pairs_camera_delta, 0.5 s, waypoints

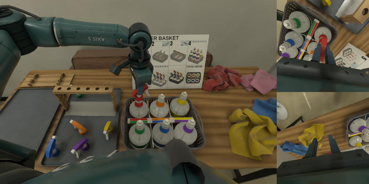R 396 121 325, 1 54 84, -100 -6 5, 34. L 3 -8 509, 0 67 74, -32 -70 64, 14. Base. Head 15 48. Camera 1377, 0 -67 -74

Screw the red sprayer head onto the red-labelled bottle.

R: position x=+0 y=-1 z=+1 rotation rx=-0.2 ry=+0.0 rz=+0.0 | L: position x=+0 y=-1 z=-1 rotation rx=+0.0 ry=-22.9 rz=-25.4 grip=-14 | base forward=+0 left=+0 turn_left=+0.0
